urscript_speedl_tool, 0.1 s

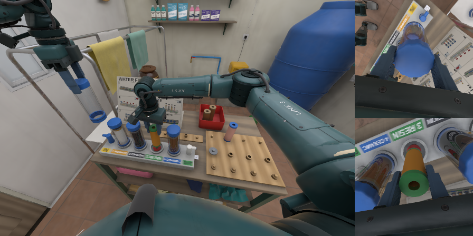R -103 394 352, 0 100 0, -96 0 28, 40. L -325 183 367, 0 100 0, -24 0 97, 57. Base. Head -13 42. Camera 560, 0 67 74, 100 0 0

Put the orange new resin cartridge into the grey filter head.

speedl(in_tool([-0.004, -0.002, 0.068, 0.00, 0.00, 0.00]), a=5) # right
rq_move(255) # right
speedl(in_tool([0.000, 0.000, 0.000, 0.00, 0.00, 0.00]), a=5) # left
rq_move(146) # left
set_base([0.000, 0.000, 0.00])
set_head([0.00, 0.00])
